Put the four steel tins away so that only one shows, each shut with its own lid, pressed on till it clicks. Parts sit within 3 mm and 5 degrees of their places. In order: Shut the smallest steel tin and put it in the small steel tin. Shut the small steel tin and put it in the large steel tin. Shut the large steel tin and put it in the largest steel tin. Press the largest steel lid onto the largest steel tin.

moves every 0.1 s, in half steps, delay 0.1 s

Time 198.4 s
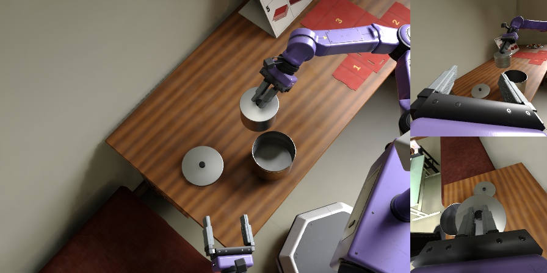C568 R520812399443566451434500576019e631797437 L494792310487507599592539510094e548811190

hold
R502496501
hold
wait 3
R511498472e507490500
R522498443e514484500
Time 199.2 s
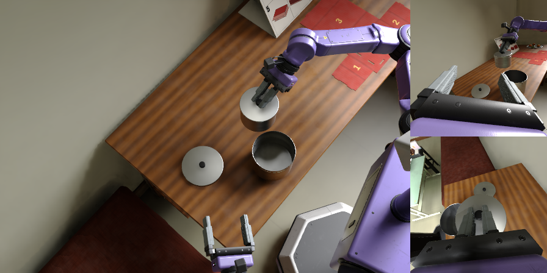C568 R520812399443566451434500576019e632797437 L494792310487507599592539510094e548811190

R537498409
R546500392
R548504384
R545510393
R536522418
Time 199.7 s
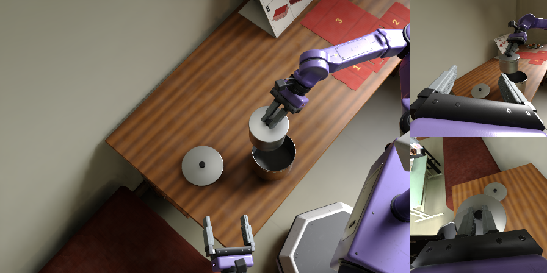C568 R528813378443566451435499576019e635795437 L494792310487507599592539510094e548811190

R526538445
R514560471
R506578487
R502590497
R503596499
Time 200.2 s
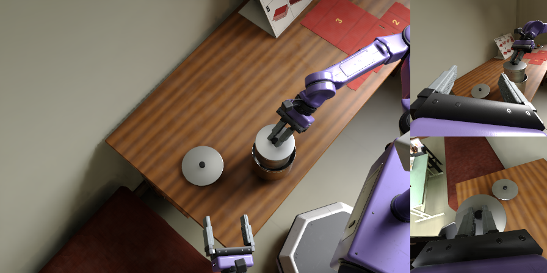C568 R531825371443565451434500576019e636797437 L494792310487507599592539510094e548811190

R504594500
R504588500e504530493
R502572501e500524496
R502554501
R502532501
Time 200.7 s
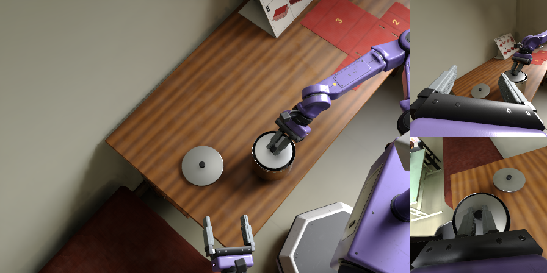C568 R531842371443565451434500576019e637802436 L494792310487507599592539510094e548811190

R503518499
hold
hold
hold
R500498500
hold
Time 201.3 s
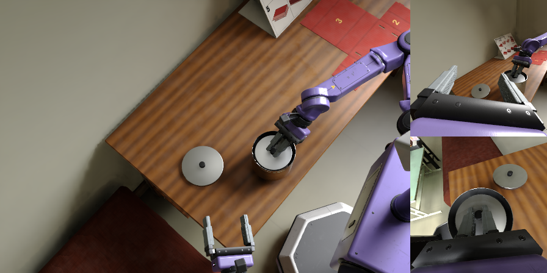C568 R531845371443566451434500576019e637802436 L494792310487507599592539510094e548811190

hold
R500498500500500500523
hold
hold
hold
R500488500
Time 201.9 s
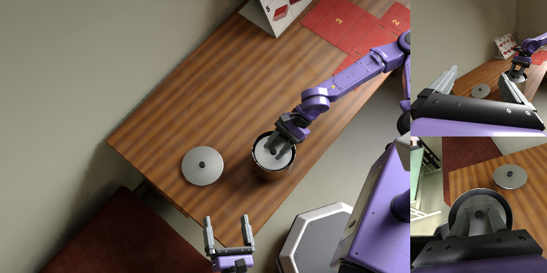C568 R531845371443566451434500576042e637802436 L494792310487507599592539510094e548811190

R500462500
R496442500500502500500
R485436497501508498500
R462454497500516496500
R432484495502526494500
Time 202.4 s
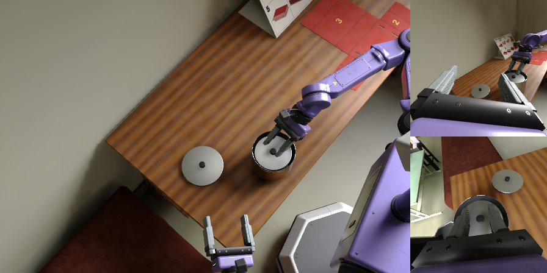C568 R529835371442566453437500578042e635801436 L494792310487507599592539510094e548811190

R402512494503534492500e389536495
R381530493504540491500e369546485
R368536494505546489500
R362538497505548489500
R359538498505548489500
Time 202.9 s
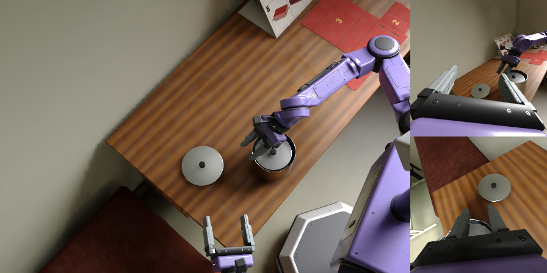C568 R506840370437572471460502592042e609808433 L494792310487507599592539510094e548811190

R361540499504548491500
R363542498505548492500
R368546498505548492500e377514421
R386548500505542492500
R413550502504536493500
